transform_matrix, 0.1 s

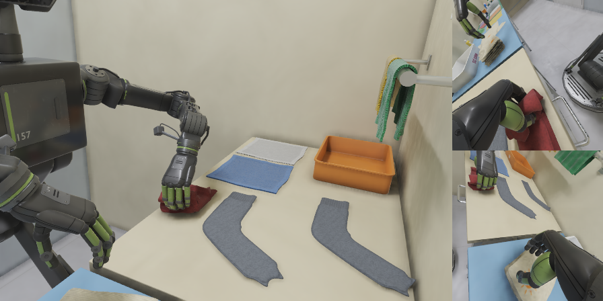R 424 -213 944, 1 0 -100, 70 71 1, 48, tips 15 15 124, 21 78 126, 4 78 125, -13 79 121, -27 81 109. L 372 166 845, -1 11 -99, -9 99 11, 15, tips 16 -30 124, 21 -62 125, 4 -59 125, -13 -55 122, -28 -57 110. Base. Camera 800 -518 1293, -36 87 -34, 91 40 5
right matrix: -0.711 0.703 0.010 0.424 0.703 0.711 0.004 -0.213 -0.004 0.010 -1.000 0.944; gripper: 0.048; thumb: 0.015 0.015 0.124; index: 0.021 0.078 0.126; middle: 0.004 0.078 0.125; ring: -0.013 0.079 0.121; little: -0.027 0.081 0.109
left matrix: -0.996 -0.086 -0.008 0.372 -0.086 0.990 0.112 0.166 -0.002 0.113 -0.994 0.845; gripper: 0.015; thumb: 0.016 -0.030 0.124; index: 0.021 -0.062 0.125; middle: 0.004 -0.059 0.125; ring: -0.013 -0.055 0.122; little: -0.028 -0.057 0.110
base: 0.000 0.000 0.000

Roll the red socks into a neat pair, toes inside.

right matrix: -0.711 0.703 0.010 0.424 0.703 0.711 0.005 -0.212 -0.003 0.011 -1.000 0.944; index: 0.021 0.078 0.125; middle: 0.004 0.079 0.125; little: -0.028 0.081 0.109
left matrix: -0.998 -0.060 -0.004 0.373 -0.060 0.998 0.017 0.168 0.003 0.017 -1.000 0.848; gripper: 0.014; thumb: 0.015 -0.031 0.124; index: 0.021 -0.061 0.125; middle: 0.004 -0.057 0.125; little: -0.028 -0.058 0.110
